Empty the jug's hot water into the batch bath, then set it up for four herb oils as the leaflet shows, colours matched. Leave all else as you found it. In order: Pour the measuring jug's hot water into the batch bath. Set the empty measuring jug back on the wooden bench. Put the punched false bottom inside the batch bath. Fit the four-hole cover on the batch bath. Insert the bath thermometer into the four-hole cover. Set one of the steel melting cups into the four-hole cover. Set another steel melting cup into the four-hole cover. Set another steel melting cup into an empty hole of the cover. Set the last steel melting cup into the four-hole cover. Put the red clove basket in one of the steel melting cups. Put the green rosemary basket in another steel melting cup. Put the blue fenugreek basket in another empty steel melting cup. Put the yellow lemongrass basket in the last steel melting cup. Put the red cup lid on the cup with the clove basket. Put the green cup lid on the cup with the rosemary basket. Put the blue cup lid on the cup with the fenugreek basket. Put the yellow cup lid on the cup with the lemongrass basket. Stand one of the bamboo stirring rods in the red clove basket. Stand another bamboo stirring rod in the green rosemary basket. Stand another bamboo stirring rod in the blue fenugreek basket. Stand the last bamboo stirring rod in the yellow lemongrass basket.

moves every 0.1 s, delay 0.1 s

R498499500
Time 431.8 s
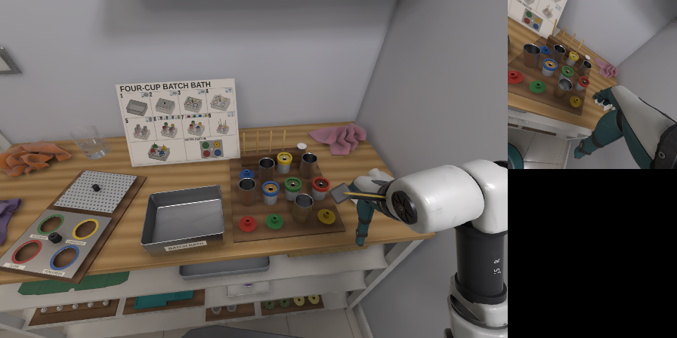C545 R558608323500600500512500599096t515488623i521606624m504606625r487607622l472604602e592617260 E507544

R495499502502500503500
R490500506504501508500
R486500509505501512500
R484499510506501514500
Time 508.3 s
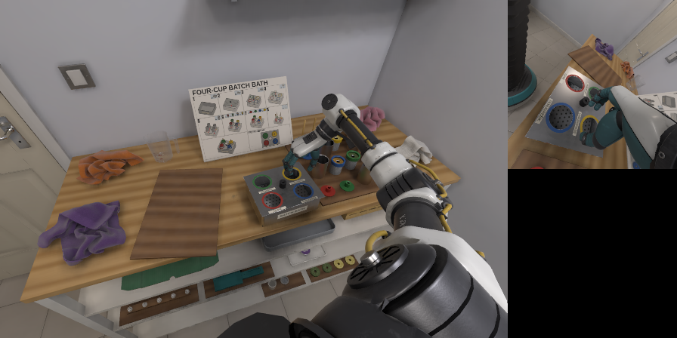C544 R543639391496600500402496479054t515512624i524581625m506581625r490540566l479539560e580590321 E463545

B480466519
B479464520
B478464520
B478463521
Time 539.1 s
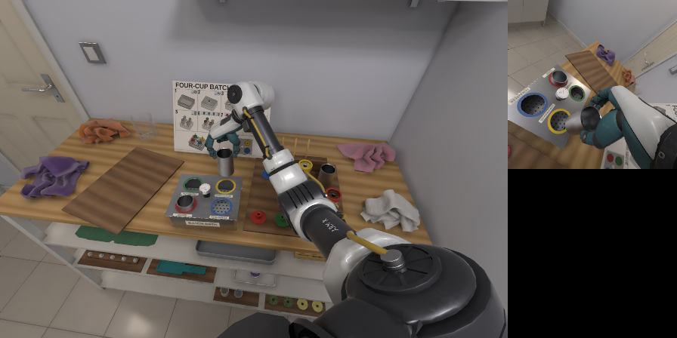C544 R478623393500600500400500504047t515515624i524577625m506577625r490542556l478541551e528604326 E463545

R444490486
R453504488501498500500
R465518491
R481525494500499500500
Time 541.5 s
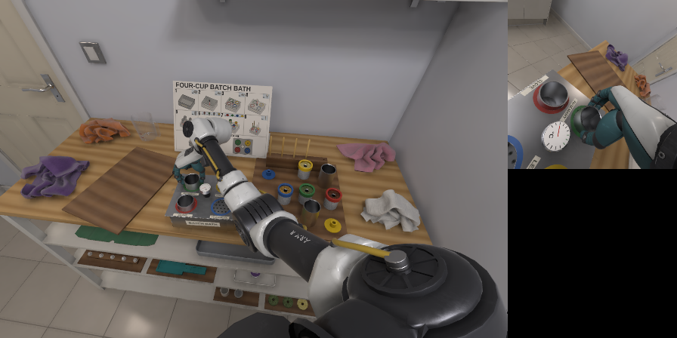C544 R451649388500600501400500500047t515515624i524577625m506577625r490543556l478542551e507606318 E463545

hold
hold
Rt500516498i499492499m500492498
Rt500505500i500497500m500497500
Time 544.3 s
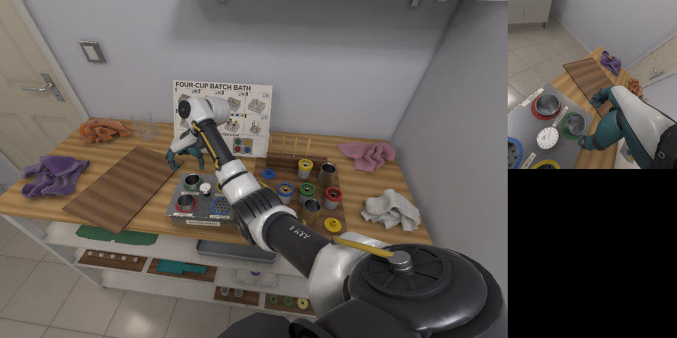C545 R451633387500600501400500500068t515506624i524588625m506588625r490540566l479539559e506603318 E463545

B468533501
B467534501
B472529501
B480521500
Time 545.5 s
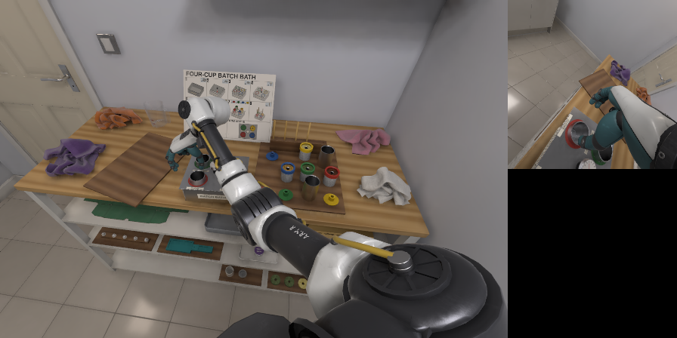C544 R451632388500600501400500500068t515506624i524588625m506588625r490540566l479539559e507603320 E463545

hold
hold
hold
R514497498
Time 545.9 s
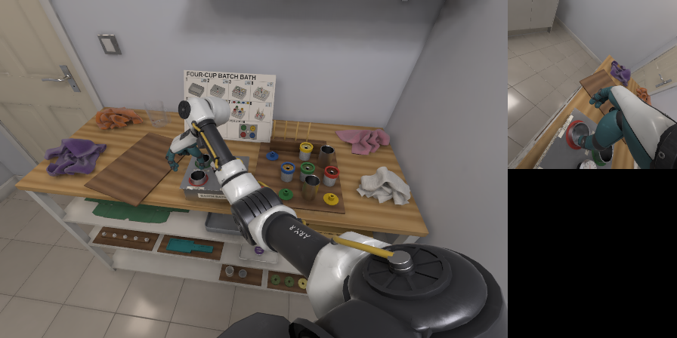C544 R451632388500600501400500500068t515506624i524588625m506588625r490540566l479539559e507603320 E463545

R529496498500499500500
R547499499500498500500
R556503499500498500500
R561506499500498500500
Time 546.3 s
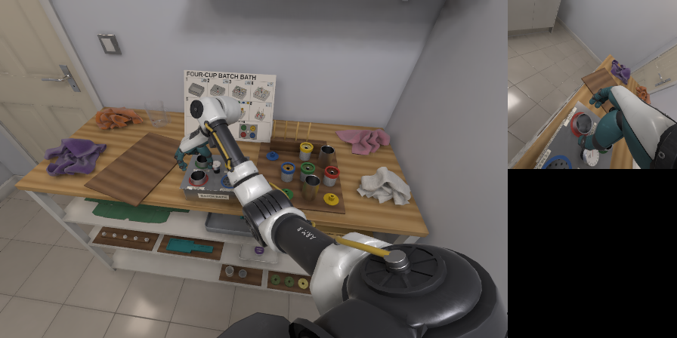C544 R461632388500600502400500499068t515506624i524588625m506588625r490540566l479539559e515606321 E463545

R561506499499498500500
R560505499499497500500
R559505499
R560505499500498500500
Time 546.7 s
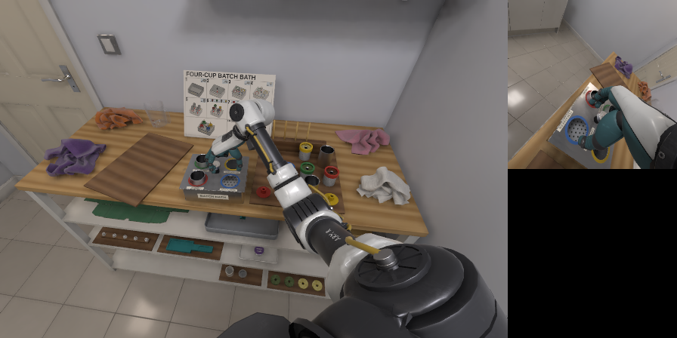C544 R484635388500600501400500496068t515506624i524588625m506588625r490540566l479539559e537610322 E463545

R561506499500498500500
R560506500499498500500
R561506500499498500500
R561506499499498500500
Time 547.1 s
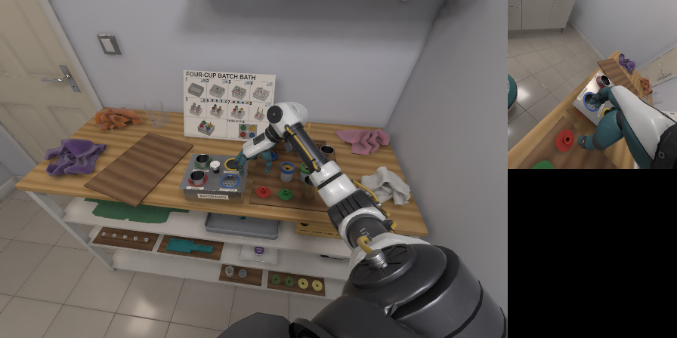C544 R508638389500600501400500493068t515506624i524588625m506588625r490540566l479539559e561605321 E463545

R560505499500498500500
R559505499500498499500
R560505500500498499500
R555505499500498500500
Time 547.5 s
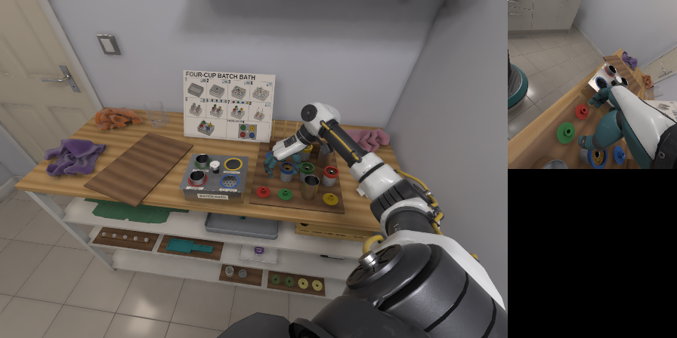C544 R531640389500600501400500490068t515506624i524588625m506588625r490540566l479539559e580594318 E463545

R548504499500498500500
R537503499
R527502499
R514500499
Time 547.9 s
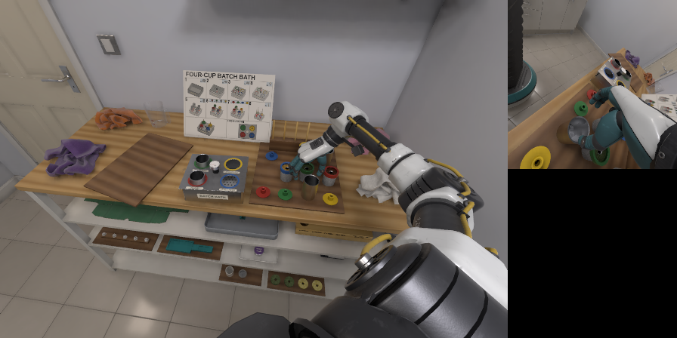C544 R552643389499600501401499488068t515506624i524588625m506588625r490540566l479539559e589585317 E463545

R505499498
hold
hold
hold
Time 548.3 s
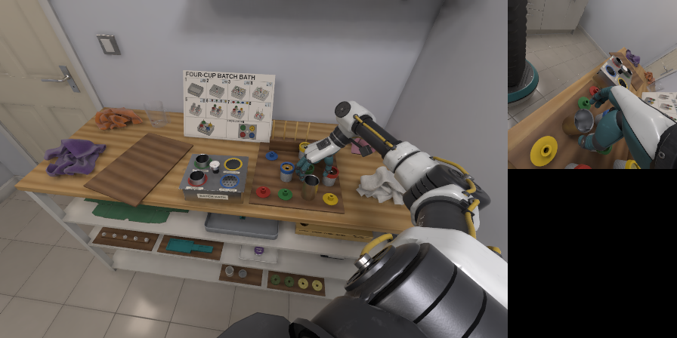C544 R554643389500600500401500488068t515506624i524588625m506588625r490540566l479539559e589584317 E463545

hold
hold
hold
R499498499500499500500
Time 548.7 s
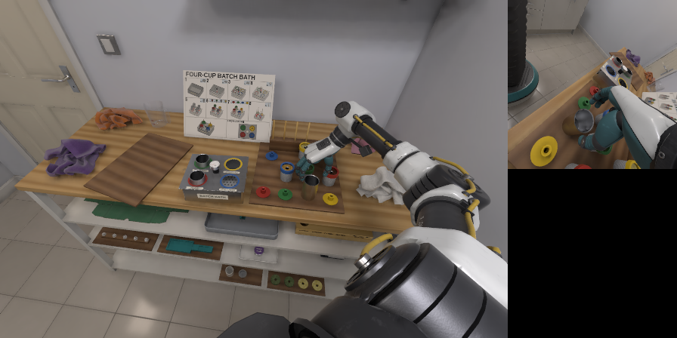C544 R554643389500600500401500488068t515506624i524588625m506588625r490540566l479539559e589584317 E463545

R499499498
hold
hold
hold
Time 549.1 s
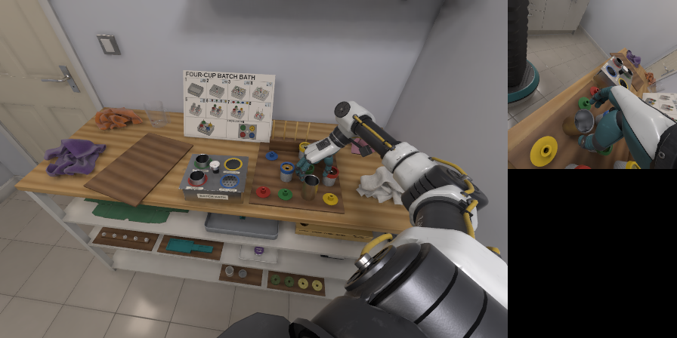C544 R554644389500600500401500487068t515506624i524588625m506588625r490540566l479539559e589585317 E463545

R499506498t500503500i500498500m500498500
R499514498t500508500i499495500m500496499r500501498l500500499
R498519498t500504500i500498500m500498500r500501500l501500500
R498516498t500510499i499494500m500495499r500500499l500500499
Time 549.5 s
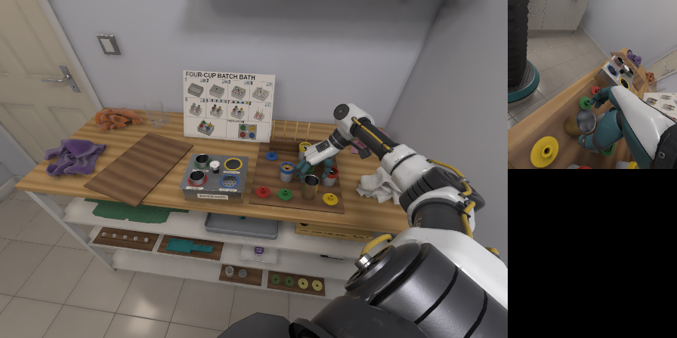C544 R554646389500600500401500487063t515508624i524586625m506587625r490540565l479539559e588586317 E463545

R499510498t500498500i500501500m500499500r500500501l500500501
Ri500501500
hold
Rt500505500i500495500m500496500
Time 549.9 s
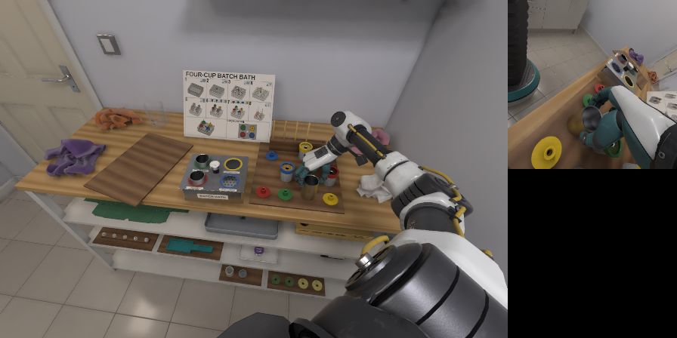C544 R554651389500600500401500487058t515511624i523584625m506584625r490540565l478539559e586590317 E463545

Rt500505500
Rm500495500
Rt500504500i500495500m500496500
Rt500504500i500495500m500499500
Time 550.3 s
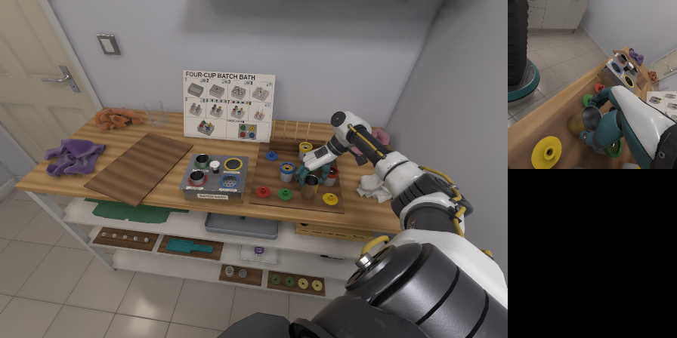C544 R554651389500600500401500487051t515514624i523580625m506580625r490541566l478539560e586590317 E463545

Rt500499500i500495500m500501500
Rt500506499i500498500m500497500l500500499
Rt501515498i499495499m500493499r500500497l501500497
R499495499t502522496i499492499m500490498
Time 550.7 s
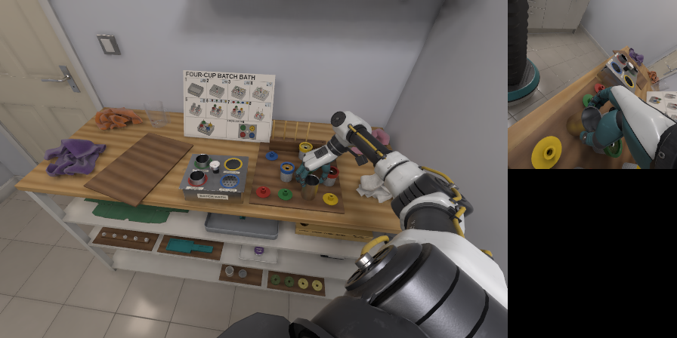C544 R554651389500600500401500487050t515514624i524577626m506580625r490541566l478539560e586590317 E463545

R497482499500501500500
R492467499t501521496i499489498m500489497r500500497l501500498
R476461499500501500500l501500498
R458464499500502500500r500500497l500500498
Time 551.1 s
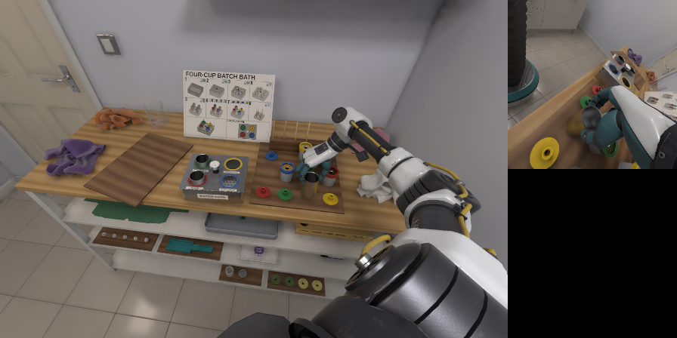C544 R552644389500600500401500488047t515516624i523577625m506579625r490540562l479539556e589585317 E463545

R445474500500503500500m500490498r500500497l500500498
R439482501500503500500
R436487502500503500500r500501497l500501498
R437487502500503500500
